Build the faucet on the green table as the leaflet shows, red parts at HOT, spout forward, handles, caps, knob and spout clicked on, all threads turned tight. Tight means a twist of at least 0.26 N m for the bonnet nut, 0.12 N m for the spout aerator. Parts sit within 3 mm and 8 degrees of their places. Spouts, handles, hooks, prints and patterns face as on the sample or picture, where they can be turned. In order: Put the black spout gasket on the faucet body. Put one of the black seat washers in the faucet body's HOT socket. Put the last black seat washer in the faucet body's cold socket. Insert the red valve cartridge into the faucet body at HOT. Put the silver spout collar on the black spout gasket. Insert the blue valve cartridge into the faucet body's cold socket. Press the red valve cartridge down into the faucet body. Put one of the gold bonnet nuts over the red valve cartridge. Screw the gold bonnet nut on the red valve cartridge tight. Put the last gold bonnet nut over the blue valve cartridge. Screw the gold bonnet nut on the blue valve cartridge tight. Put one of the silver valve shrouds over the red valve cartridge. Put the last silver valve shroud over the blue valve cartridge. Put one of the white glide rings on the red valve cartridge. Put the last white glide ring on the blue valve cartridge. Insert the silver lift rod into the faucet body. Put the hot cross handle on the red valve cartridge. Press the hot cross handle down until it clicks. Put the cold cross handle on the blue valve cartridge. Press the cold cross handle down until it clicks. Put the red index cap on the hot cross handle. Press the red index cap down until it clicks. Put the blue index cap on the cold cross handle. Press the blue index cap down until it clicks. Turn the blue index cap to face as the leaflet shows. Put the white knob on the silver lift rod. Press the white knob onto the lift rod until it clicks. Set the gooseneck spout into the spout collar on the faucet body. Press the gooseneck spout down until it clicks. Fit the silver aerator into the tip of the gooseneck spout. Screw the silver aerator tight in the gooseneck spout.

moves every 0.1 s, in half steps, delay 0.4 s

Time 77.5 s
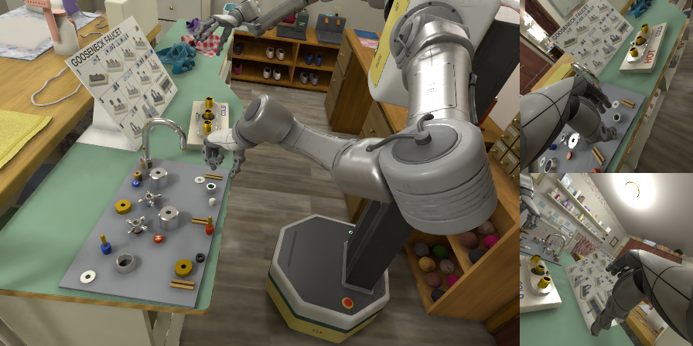C541 R469612555459579454448438441104t509490633i525612635m506613635r489613631e580557609 L494632400500600500581500441036t515474634i526421635m507423636r489457571e559549315

L487506413500504500500t500498500i500502500m500502500r500500501
L488504435498504501500t500502500m500499500
L494512453t500502500
L500522472
L506524490i500499500
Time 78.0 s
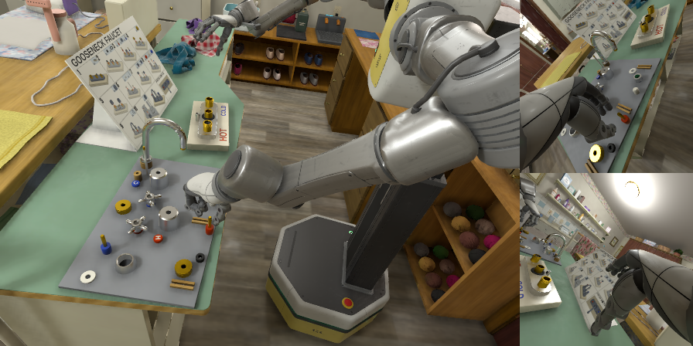C541 R469612555459579454448438441104t509490633i525612635m506613635r489613631e580557609 L488635364501600501577500436027t515470634i526427635m507428635r489456570e563526316

hold
L505500501
hold
hold
hold
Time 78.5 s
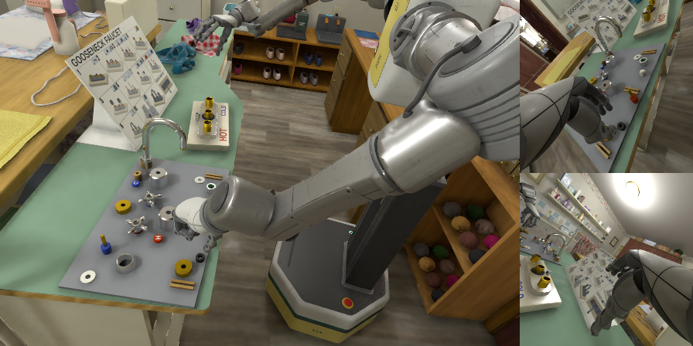C541 R469612555459579454448438441104t509490633i525612635m506613635r489613631e580557609 L486640353500600500576500435029t515472634i526427635m507427635r489457571e561526317

L505500501
L506500503
L509500504
hold
hold
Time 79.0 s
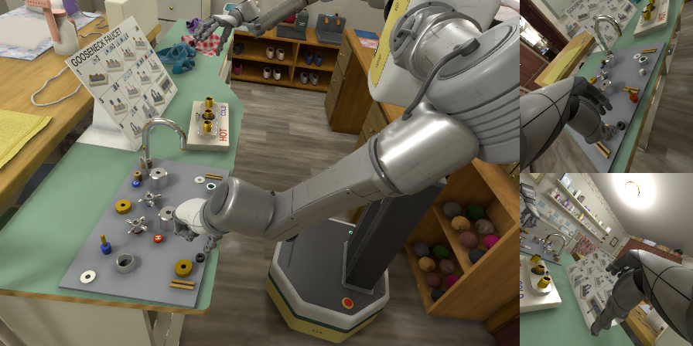C541 R469612555459579454448438441104t509490633i525612635m506613635r489613631e580557609 L486640353500600500576500435030t515472634i526426635m507427635r489457571e561527317

hold
L502516499
L502536499
L503550498
L502550499
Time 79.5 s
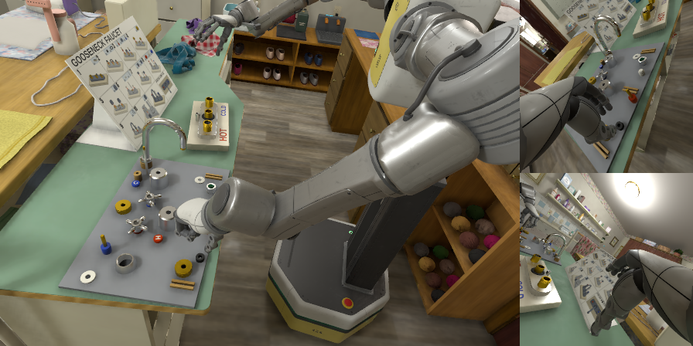C541 R469612555459579454448438441104t509490633i525612635m506613635r489613631e580557609 L486640353500600500576500435030t515472634i526426635m507427635r489457571e561527316

L502540499
L503526501
L504512502
hold
hold
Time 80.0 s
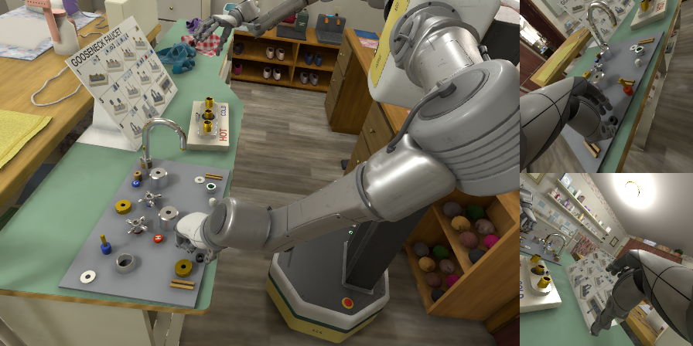C541 R469612555459579454448438441104t509490633i525612635m506613635r489613631e580557609 L486651352500600500576500435030t515472634i526426635m507427635r489457571e560536315

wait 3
L503498501
hold
hold
L503498501t500498500i500503500m500503500
Lt501496500i500505500m500505500
hold
Lt500497500i500505500m500505500
Lt500497500i500505500m500505500
Li500505500m500505500
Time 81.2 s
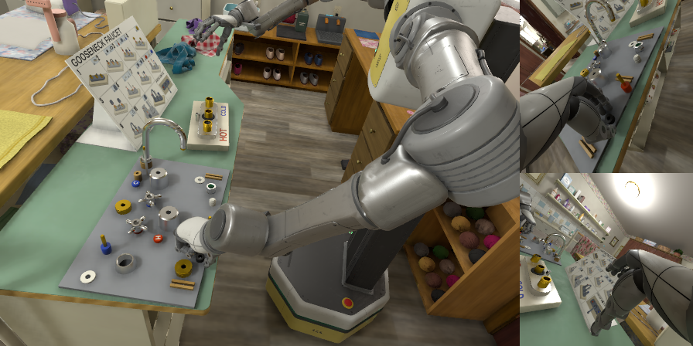C541 R469612555459579454448438441104t509490633i525612635m506613635r489613631e580557609 L485654352500600500576500435027t515471634i526428635m507428635r489457571e560540315

Lt500497500i500505500m500505500
Lt500501500i500506500m500505500
Lt499500500i500501500m500501500
Lt500494499i499502499m500501499r500500499
Lt501491498r500500497
